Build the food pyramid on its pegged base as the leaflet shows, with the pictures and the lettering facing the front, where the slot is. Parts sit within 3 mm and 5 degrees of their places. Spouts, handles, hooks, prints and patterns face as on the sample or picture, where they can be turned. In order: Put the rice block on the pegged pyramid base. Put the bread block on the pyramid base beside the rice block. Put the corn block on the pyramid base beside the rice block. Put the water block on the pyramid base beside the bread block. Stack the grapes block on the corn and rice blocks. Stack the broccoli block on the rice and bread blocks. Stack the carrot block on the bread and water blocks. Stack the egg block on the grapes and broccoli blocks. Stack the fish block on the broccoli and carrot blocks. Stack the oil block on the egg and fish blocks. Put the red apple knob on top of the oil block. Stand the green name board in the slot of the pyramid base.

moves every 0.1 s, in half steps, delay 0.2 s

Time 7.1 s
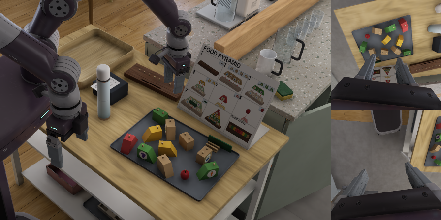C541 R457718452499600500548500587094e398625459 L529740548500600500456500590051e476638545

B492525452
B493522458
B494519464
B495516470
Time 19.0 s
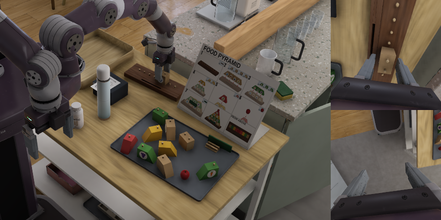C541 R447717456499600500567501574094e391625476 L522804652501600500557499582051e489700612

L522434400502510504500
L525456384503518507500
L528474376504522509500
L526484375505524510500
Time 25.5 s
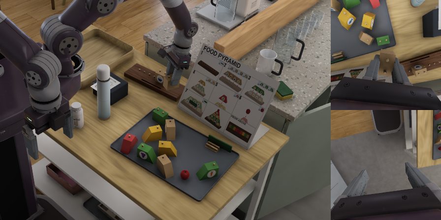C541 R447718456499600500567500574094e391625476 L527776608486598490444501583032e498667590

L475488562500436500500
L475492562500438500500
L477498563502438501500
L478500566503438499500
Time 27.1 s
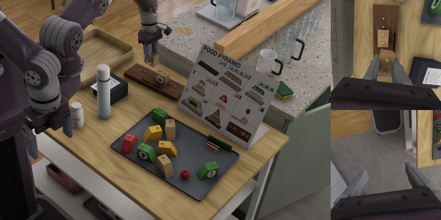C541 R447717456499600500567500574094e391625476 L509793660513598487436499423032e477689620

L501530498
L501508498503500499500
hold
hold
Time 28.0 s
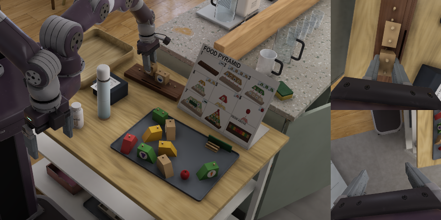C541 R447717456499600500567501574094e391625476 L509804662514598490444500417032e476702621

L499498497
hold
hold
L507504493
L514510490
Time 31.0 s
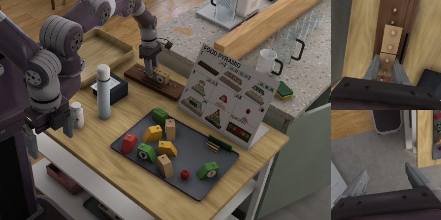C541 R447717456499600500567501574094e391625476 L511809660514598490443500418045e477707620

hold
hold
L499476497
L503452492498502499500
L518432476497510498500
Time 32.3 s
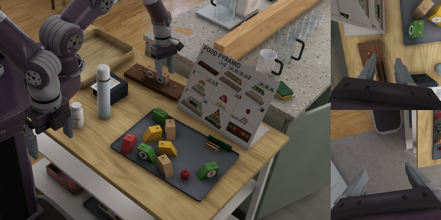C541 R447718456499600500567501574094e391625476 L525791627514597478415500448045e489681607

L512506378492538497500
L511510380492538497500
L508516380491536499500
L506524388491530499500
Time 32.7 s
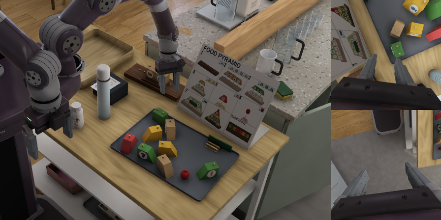C541 R447718456499600500567501574094e391625476 L529792600508595471404500473045e496678596

L505534402494522499500
L503540431
L502538463
L500522486
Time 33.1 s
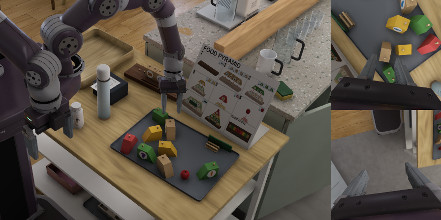C541 R447718456499600500567501574094e391625476 L530799580503594467401500489045e503682586

L498508496
hold
L498498499
L498500499
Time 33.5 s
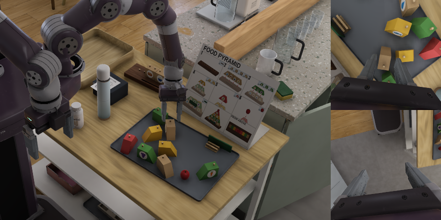C541 R447718456499600500567501574094e391625476 L530803578504594466401500489045e504685585

L501520498500502500500
L501540498
L498546499
L498542499
L498524499
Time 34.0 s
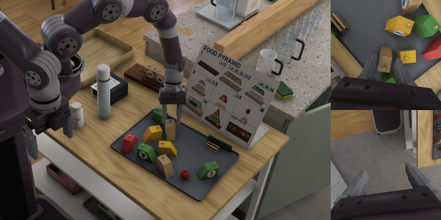C541 R447718456499600500567500574094e391625476 L531809578503594466400499490045e505692586

hold
hold
hold
hold
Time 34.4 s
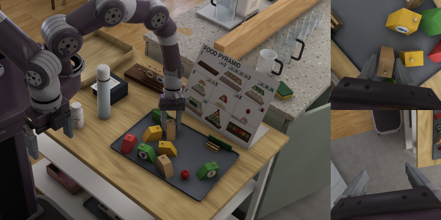C541 R448718456499600500567501574094e391625476 L531813578503594466400500490045e506695586

L499498502
L496498502
hold
hold
hold
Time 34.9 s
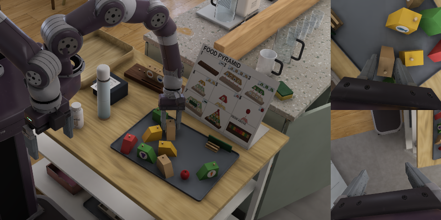C541 R448718456499600500567501574094e391625476 L531813578503594466400500490045e505695586

L498498499498500499481
hold
hold
hold
hold
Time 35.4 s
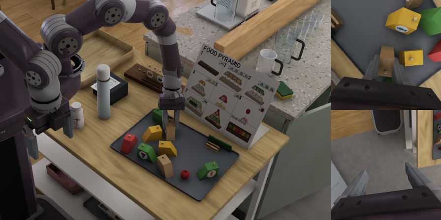C541 R447718456499600500567501574094e391625476 L531813578504594465401500490032e505695586

L500498500500500500493
L500498500500500500504
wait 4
L497470501
L497438501
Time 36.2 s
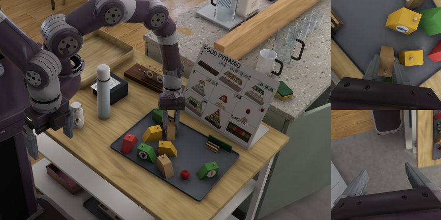C541 R447718456499600500567501574094e391625476 L531813578503594465401500490032e505696586

L496406507
L495386516500498500500
L493380534500488500500
L491388553499476502500
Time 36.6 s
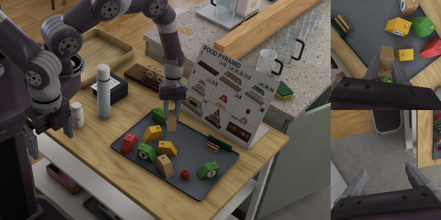C541 R448718456499600500567501574094e391625476 L531795580505594466401501489032e502679586

L490412581499464502500
L488438606499456502500
L492466622500452500500
L500488629502452501500
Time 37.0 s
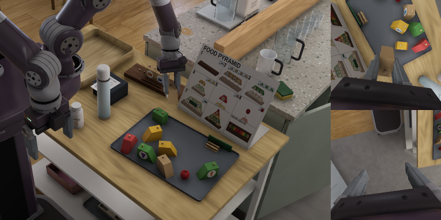C541 R447718456499600500567500574094e391625476 L528776597512594468406500465032e492664593

L511506629502452501500
L521520626503452499500
L528540618503452499500
L529562605503454499500
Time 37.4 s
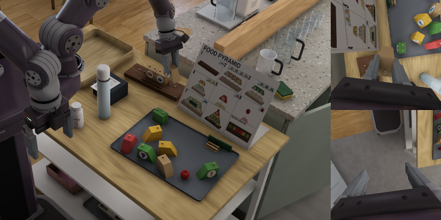C541 R447717456499600500567500574094e391625476 L531777625522594474424499434032e487672605

L522588575503468499500
L515602547502482497500
L507590523
L502566508503496499500
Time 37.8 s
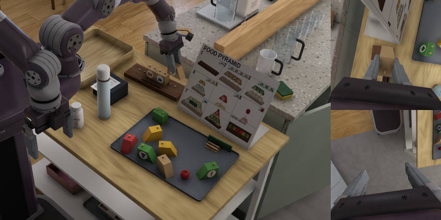C541 R447717456499600500567500574094e391625476 L536794642527594479442499419032e488694613

L499534502
hold
hold
hold
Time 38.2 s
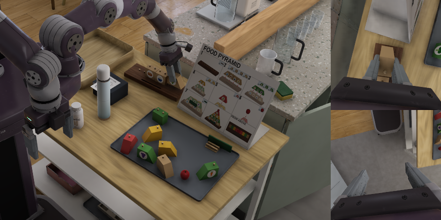C541 R447717456499600500567500574094e391625476 L536803643528594481443500418032e488704613

L492504502
L487510506498500499500
L488510504
L494508501
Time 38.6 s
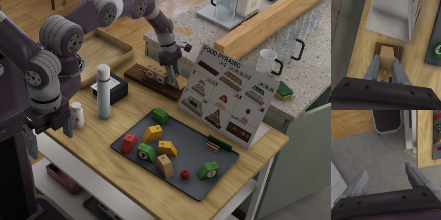C541 R447718456499600500567501574094e391625476 L535805644528594480443500418032e487705614

L498508499
L499510497
L499510497
L498508499
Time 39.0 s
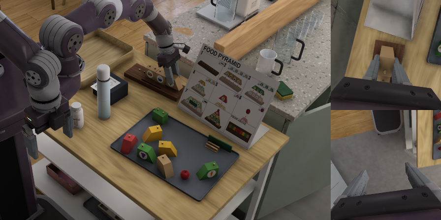C541 R447718456499600500567501574094e391625476 L534807644528594480443500418032e486708614

L498504499
hold
hold
L500498500
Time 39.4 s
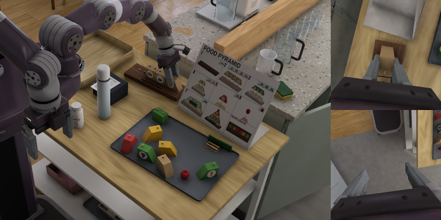C541 R447718456499600500567500574094e391625476 L534808645528594480443500418032e486709614

hold
hold
hold
hold
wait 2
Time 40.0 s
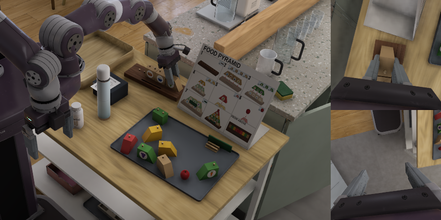C541 R447718456499600500567501574094e391625476 L534808645528594480443500418032e486709614

hold
L498498499500500500513
hold
hold
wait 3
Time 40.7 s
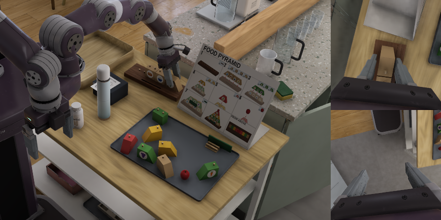C541 R447718456499600500567501574094e391625476 L534808645528594480443500418045e486709614

L499496497
hold
L499498497
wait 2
L499494497501500498506
L498472496501502498500
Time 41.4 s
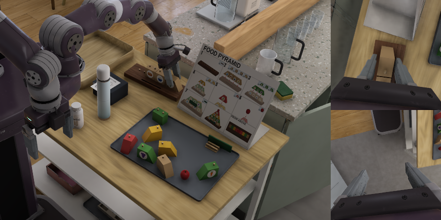C541 R447718456499600500567501574094e391625476 L535808645528594480443500418045e486709614

L495448490500508500500
L492426471501524503500
L488416450501544503500
L485428437502556501500
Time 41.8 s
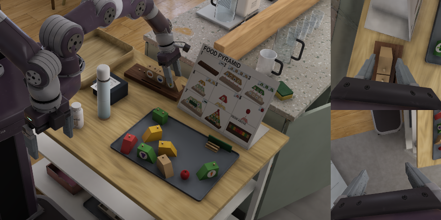C541 R447718456499600500567501574094e391625476 L534801643528594479439500420051e487698614

L484450431501564503500
L484464431501566503500
L484470431501566503500
L482474430502564501500
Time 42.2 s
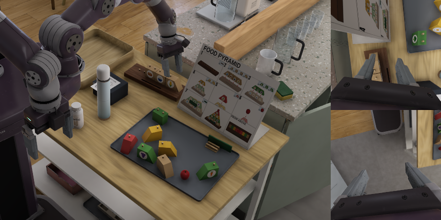C541 R447718456499600500567501574094e391625476 L531788630516595472412501452051e490684608

L482476430502566501500
L482478430503566502500
L484482431503566499500
L484484431503564499500
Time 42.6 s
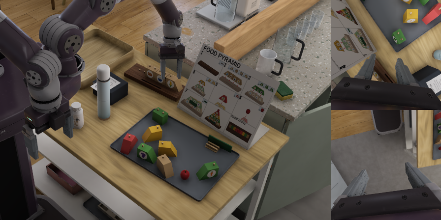C541 R447718456499600500567501574094e391625476 L528783615501595470400501499051e494675600

L486486432502564501500
L486488432502566501500
L486490432503564499500
L487492431501564498500
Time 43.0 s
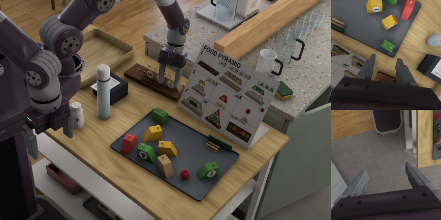C541 R447718456499600500567501574094e391625476 L525780600488596476411500546051e498669589

L488492432501564498500
L490496433501564498500
L492498434501562498500
L493502435499562497500
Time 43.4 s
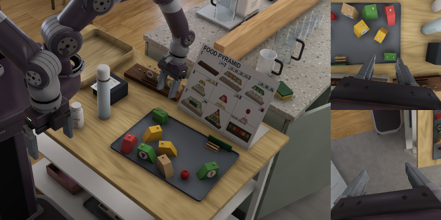C541 R447718456499600500567501574094e391625476 L523779587480597485438500579051e500665580

L494504433499562497500
L496508434500562496500
L498510435499564497500
L498514435499564497500
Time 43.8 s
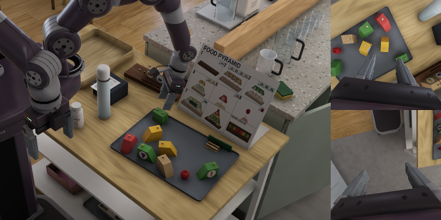C541 R447718456499600500567501574094e391625476 L522780573477597496482500598051e503663567

L498516435498562496500
L502518436498562496500
L503522438498562496500
L503526438498562496500
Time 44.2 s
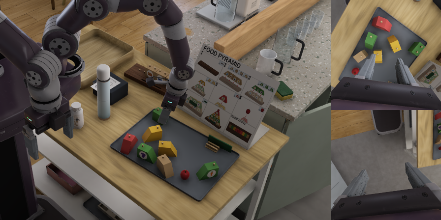C541 R448718456499600500567501574094e391625476 L522783558480598507530500595051e504664553

L502532436497562498500
L505546428497558498500
L505560428497550498500
L502560447497532498500
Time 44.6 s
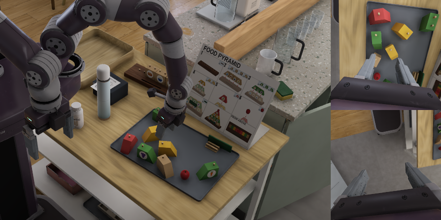C541 R448718456499600500567501574094e391625476 L524791542488598514575500567051e506671537

L501552472
L498530492498502499500
hold
hold
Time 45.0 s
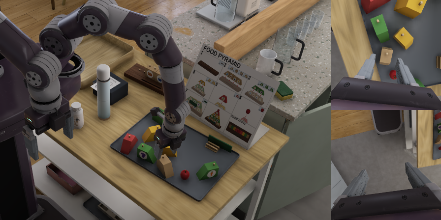C541 R448718456499600500567500574094e391625476 L525802533491598515586500550051e507680531

hold
hold
hold
hold
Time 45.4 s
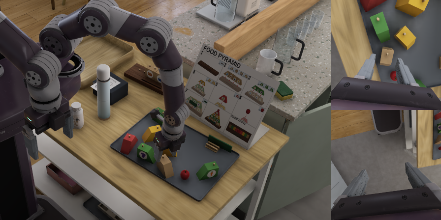C541 R447718456499600500567500574094e391625476 L525803533491599515586500550051e507681531

L499498502
hold
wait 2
L499522502
L499544502
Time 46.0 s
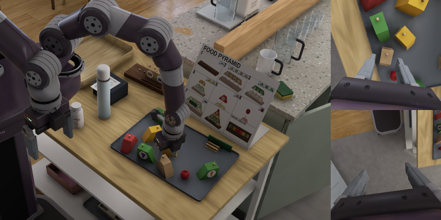C541 R447718456499600500567501574094e391625476 L525803533491599515586500550051e507681531

L499550502
L499542502
L497524501
hold
